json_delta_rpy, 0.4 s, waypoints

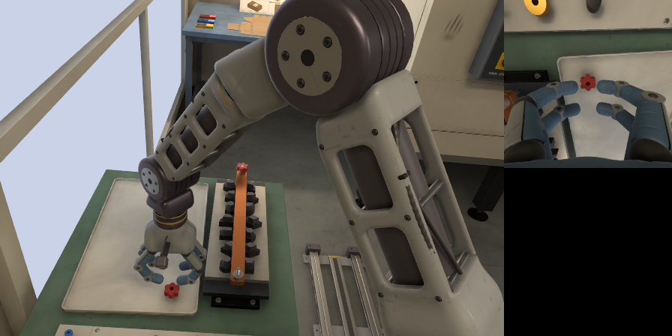R 663 -344 877, 0 1 -100, 100 -2 0, 24, tips 18 -20 131, 18 20 131, -18 20 131, -18 -20 130. Base. Camera 577 201 1518, -7 -83 -56, -99 2 10

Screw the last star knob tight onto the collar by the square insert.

{"arm": {"position": {"x": -0.1, "y": 2.1, "z": -49.9}, "rotation": {"roll": -0.2, "pitch": -0.1, "yaw": 1.4}, "thumb": {"thumb_x": 0.0, "thumb_y": 0.1, "thumb_z": -0.3}, "index": {"index_x": 0.0, "index_y": -0.2, "index_z": -0.3}, "middle": {"middle_x": 0.0, "middle_y": 0.4, "middle_z": -0.3}, "ring": {"ring_x": 0.0, "ring_y": -0.2, "ring_z": 0.1}}, "base": {"forward": 0.0, "left": -0.1, "turn_left": 0.0}}
